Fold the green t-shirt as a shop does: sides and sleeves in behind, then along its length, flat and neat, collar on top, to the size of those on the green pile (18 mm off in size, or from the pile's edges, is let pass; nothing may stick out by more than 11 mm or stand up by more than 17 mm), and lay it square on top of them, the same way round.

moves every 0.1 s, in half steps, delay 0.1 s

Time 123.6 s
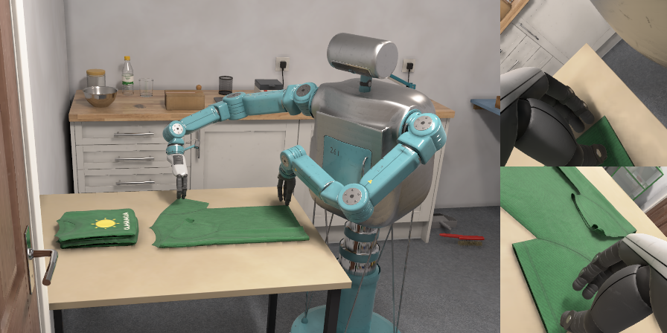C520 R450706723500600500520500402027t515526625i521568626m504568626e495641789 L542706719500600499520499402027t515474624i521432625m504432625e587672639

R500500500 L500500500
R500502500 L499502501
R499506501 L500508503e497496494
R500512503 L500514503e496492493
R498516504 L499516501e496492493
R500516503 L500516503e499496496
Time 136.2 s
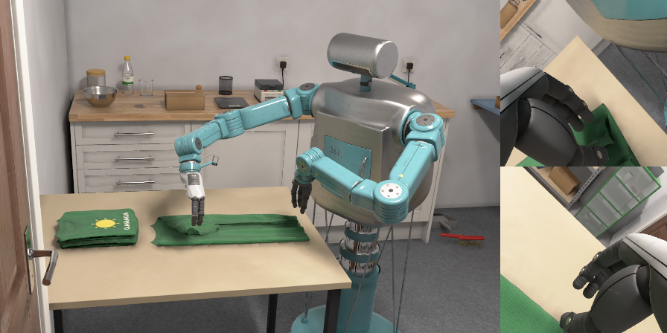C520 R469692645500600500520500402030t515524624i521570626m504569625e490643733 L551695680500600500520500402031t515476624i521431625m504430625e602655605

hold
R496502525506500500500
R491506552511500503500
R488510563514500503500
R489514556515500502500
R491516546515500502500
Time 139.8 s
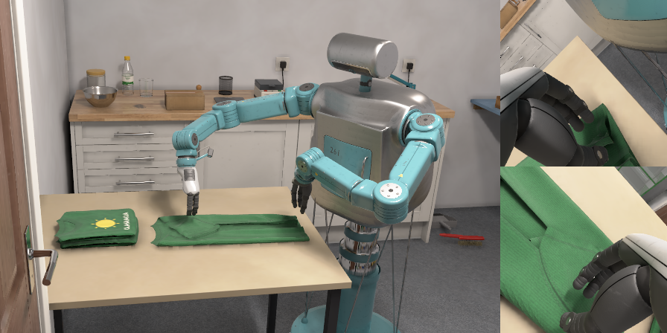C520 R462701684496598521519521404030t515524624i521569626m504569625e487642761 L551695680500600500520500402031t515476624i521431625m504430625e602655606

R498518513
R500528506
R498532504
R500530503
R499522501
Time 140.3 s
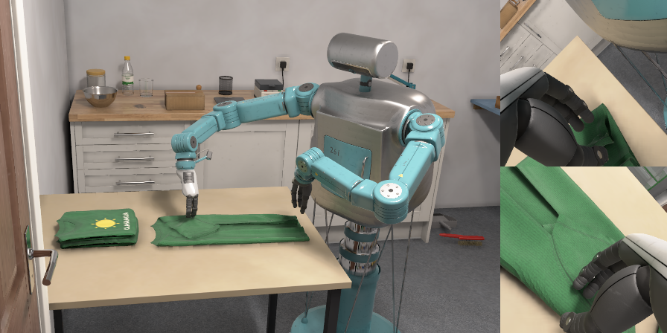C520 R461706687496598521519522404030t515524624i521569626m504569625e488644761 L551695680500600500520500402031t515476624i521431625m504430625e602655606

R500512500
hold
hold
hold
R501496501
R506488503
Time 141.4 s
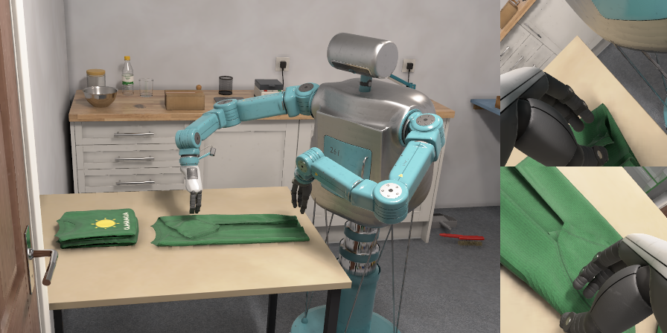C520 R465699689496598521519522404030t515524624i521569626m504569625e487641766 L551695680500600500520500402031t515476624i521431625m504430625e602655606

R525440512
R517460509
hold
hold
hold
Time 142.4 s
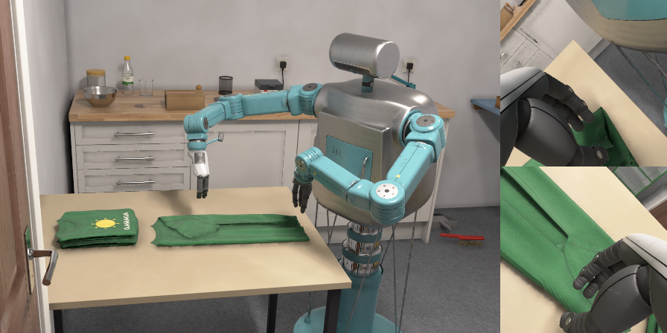C520 R470691699498598521512522403030t515524624i521569626m504569625e495638776 L552695683500600500513500401031t515476624i521431625m504430625e598655604

B493528438
B493530432
B493531428
R500500500 B492532427
B492531429
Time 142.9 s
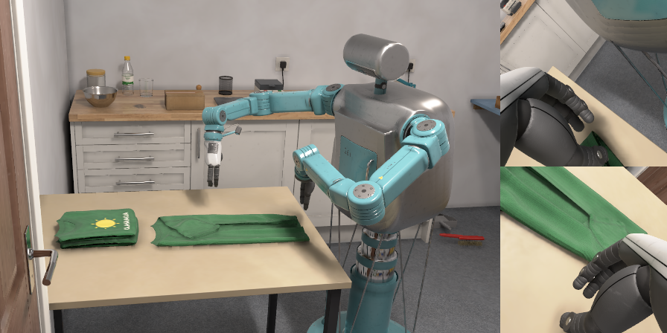C520 R483691726503598521487521403030t515524624i521569626m504569625e526638794 L557695689500600500487500401031t515476624i521431625m504430625e581655602

B493528435
B494525443
B495520453
B496514466
B498508480
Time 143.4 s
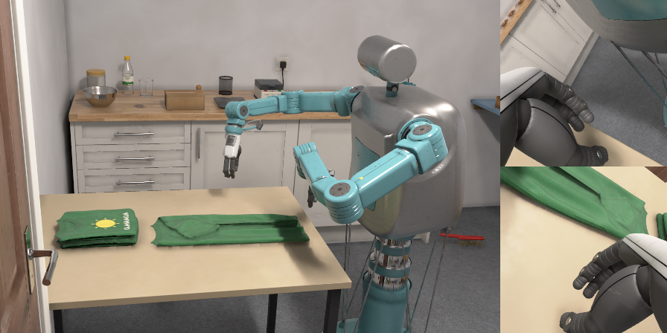C520 R497691744507598520468521408030t515524624i521569626m504569625e553638803 L563695693500600500467500405031t515476624i521431625m504430625e569655603

hold
hold
hold
hold
hold
R510500490500502500500 L498500491500492500500
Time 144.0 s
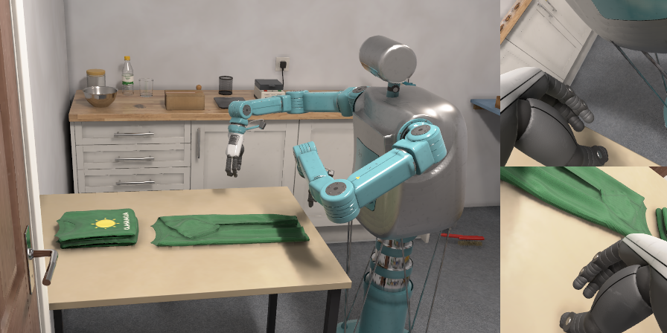C520 R498691745508598520467522408030t515524624i521569626m504569625e555638803 L563695694500600500466500406031t515476624i521431625m504430625e568655603

R522500480499504501500 L498500483500486500500
R531500474499508501500 L498500477500480500500
R534502472497508500500 L498500474500478500500
R537502469496508501500 L495500472500476500500
R538502465496508501500 L495502472500474500500
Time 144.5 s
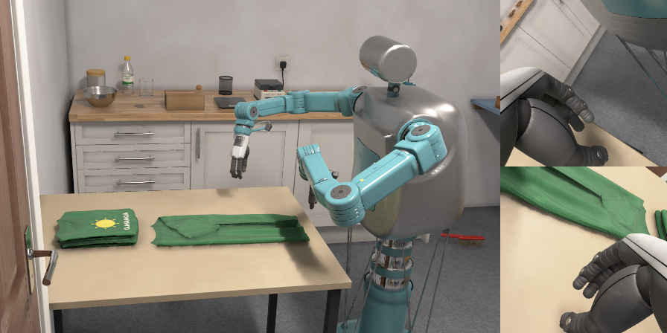C520 R504691739508598518462520410030t515524624i521569626m504569625e557639805 L562695689500600500481500402031t515476624i521431625m504430625e572655596

R540502463497510503500 L496502469500470500500
R541504462497512503500 L496502469500468500500
R543504461496512501500 L494502467500466500500
R544506459496512501500 L494504467500466500500
R546506458496512501500 L493504469500464500500
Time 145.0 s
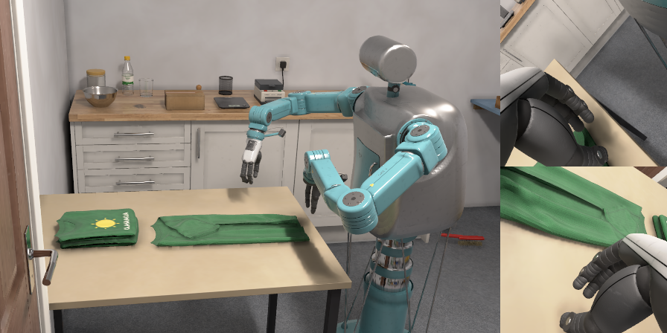C520 R514692729507599514453516413030t515524624i521569626m504569625e558640805 L561695680500600500509500400031t515476624i521431625m504430625e580656587

R546508458496512501500 L493504469500464500500
R543508458496512501500 L491506470500462500500
R541508456496512501500 L490506471500462500500
R540508458494514503500 L490506474500460500500
R540508458496514504500 L490506477500460500500
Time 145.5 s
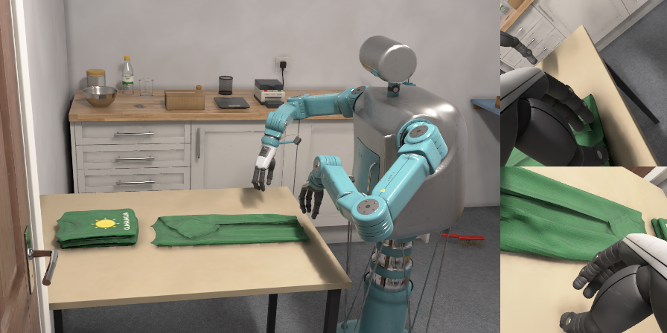C520 R526694718507599510443512419030t515524624i521569626m504569625e556645802 L558696673500600500541500409031t515476624i521431625m504430625e587658581

R537510460497514503500e487518477 L489506480500460500500
R534510460497512503500 L491506481500462500500
R531512463496512504500 L489508483499464501500
R533514464496514504500 L491510484499464501500
R530514467496514504500 L491512484500464500500
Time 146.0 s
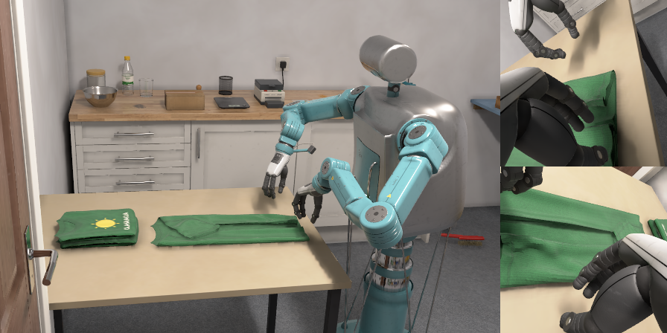C520 R535696708505600506433507426030t515524624i521569626m504569625e553651795 L556698668500600500570500428031t515476624i521431625m504430625e592662580

R527516467497512503500 L489512485500466500500
R524516470497512503500 L489512488500468500500
R522516471497512503500 L490512490500470500500
R519516474497510503500 L492512491499472501500e500514511
R519516477497508503500 L493512493499472501500
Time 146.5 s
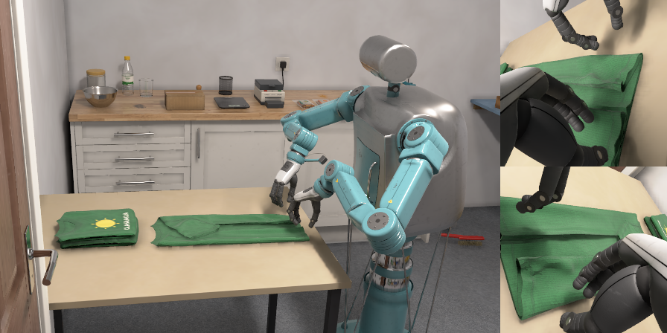C520 R541700699502600502425503434030t515524624i521569626m504569625e552660787 L553701664500600501588500452031t515476624i521431625m504430625e594667583

R516516479497508503500 L492512494500474500500
R513514482497508503500 L493510495500478500500
R512512483499508501500 L493510495500480500500
R509510486499506501500 L494508497500482500500
R505506490499504501500
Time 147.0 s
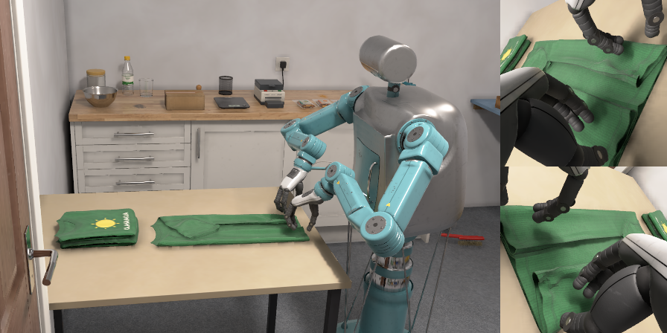C520 R545704694501600500421501439030t515524624i521569626m504569625e553666781 L551704663500600501596500472031t515476624i521431625m504430625e594670586

L499502501
hold
hold
hold
R500506500 L500506500
R497514500 L497512500
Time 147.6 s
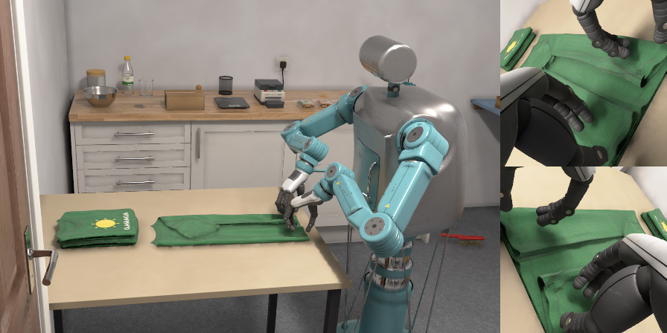C520 R545705693500600500420500440030t515524624i521569626m504569625e553666781 L551705663500600500597500474031t515476624i521431625m504430625e594671587

R496520498 L496518498
R496520498e500500500 L496520498
R499518499 L497520500
R497516500 L497518500
R500514500 L499514501
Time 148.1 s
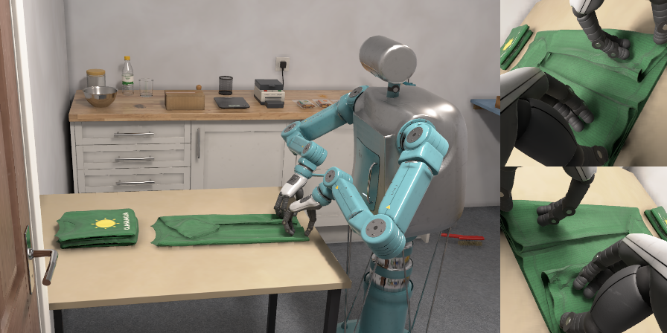C520 R544709693500600500420500440030t515524624i521569626m504569625e554667781 L550709663500600500597500474031t515476624i521431625m504430625e596672587

R500512500 L500512500
R500510500 L500510500
R500508500 L500508500
R500508500 L500508500
Lt500499500
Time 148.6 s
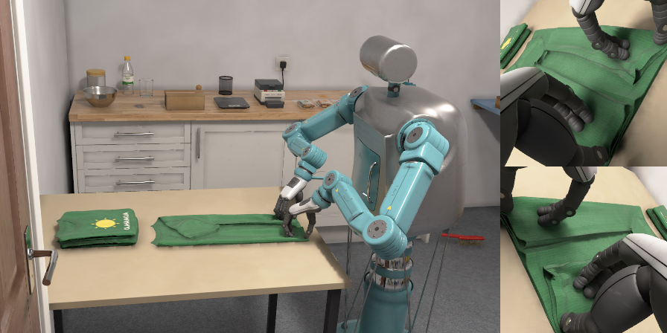C520 R544711693500600500420500440030t515524624i521569625m504569625e555668781 L550711663500600500597500474030t515476624i521431625m504431625e596673587

Li500500501
Rt501500501
hold
Li500499500
hold
R497508500t501507500i500495500m500496501 L499508499t500495500i500506500m500504500
R494508500m500496500 L496508498i500505500
R493508498i500494500m500495500 L494508497t500495500i500506500m500505500
R493508498t500506500i500494500m500494500 L492508497t501495500i500506500m500504500
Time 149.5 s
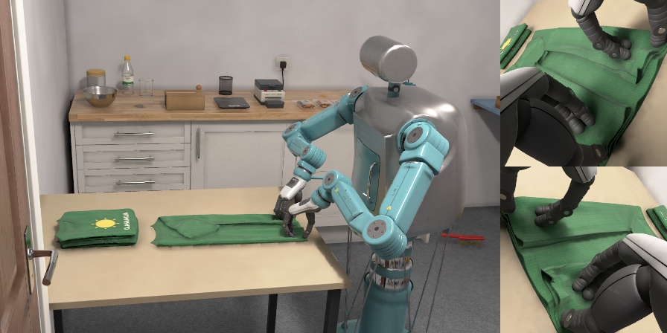C520 R543711693500600500420500440021t515529625i521565626m504565625e554667781 L549711663500600501597500474022t515473624i521436626m504435625e596673587

R492508500t500506499i500494500 L492508497t501495500i500506500m500504500
R492508500t500507499i500494500m500495500 L492508497t500495500i500506500m500504501
R492508500t500506500i500494500m500494500 L493510495t500495500i500506500m500504501
R492508500i500494500m500495500 L493510495t500495500i500506500m500505500
R493508501t500505500i500493500m500495500 L493510495t500494500i500507500m500505500
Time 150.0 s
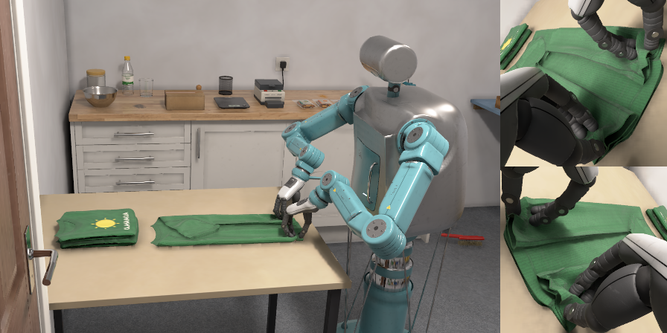C520 R542711692500600499420500440007t516535625i521556626m504557626e554667781 L547711663500600501597501474009t515468625i521445626m504442625e595672587

Rt500507499i500493499m500494499 Lt500494500i500507499m500505500
Rt499503499i500492498m500494500 Lt500497499i500507498m500505500
Rm500494500 L500510497t500499499m500506500
Rt499502499m500494499 Lm500506500
Rt499507498m500498498 Lm500506499
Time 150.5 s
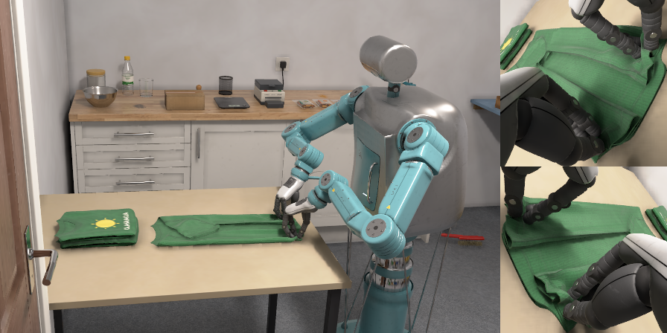C520 R541711692500600499420500440002t516534625i522551626m504551626e554667781 L547711663500600501597501474002t516467625i521452625m504449626e595672587

Rt500513496i498493497m501497497 Lt500492498m500502498
Rt500518494i498490496m501496497 Lt500487497i499504499m500502498
Lt501483495i499507497m501504497
hold
Li499508497
Ri498489496 Lm500504498
hold
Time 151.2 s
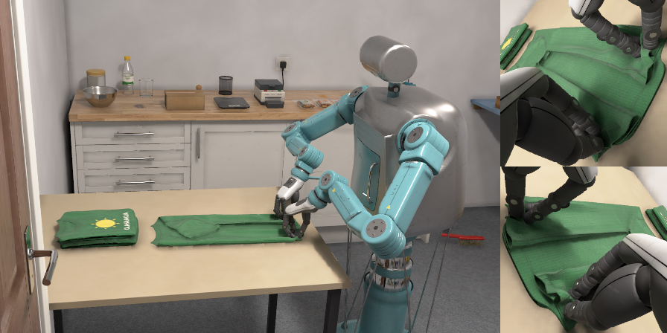C520 R541711692500600499420500440001t516536625i521551626m504552625e554667781 L547711663500600501597500474000t516465625i522452625m504450625e595672587

R497506503 L500506497t501484495i498509496m500505498
R497496503 L499496499
R497484503 L499484499
R496474501 L497474500e484488501
R494470500 L494470500e483484499
R490468501 L490468498
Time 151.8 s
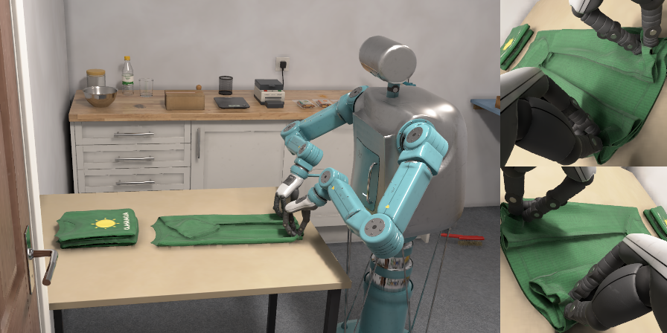C520 R541707693500600500420500440001t515536625i520550626m504552625e552665781 L546707662500600500597500474000t515464624i520450625m504452625e593670587

R484466501 L485466498
R482464501 L480464496
R477460499 L477460496
R472458499 L473458495
R468456497 L468456494
